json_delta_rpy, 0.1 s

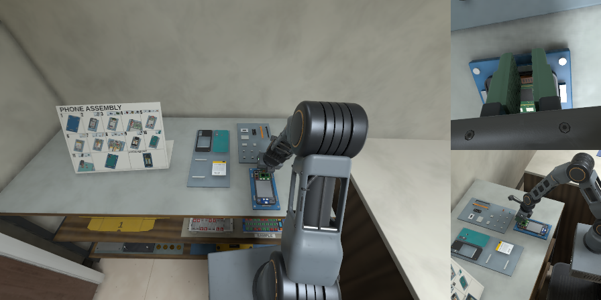R 509 -72 35, 35 3 -93, -12 -99 -7, 15. Base. Head -6 47. Camera 19 158 691, 68 -7 -73, -11 -99 0

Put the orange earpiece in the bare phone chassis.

{"arm": {"position": {"x": -0.5, "y": -0.4, "z": 0.0}, "grip": 0.14}}
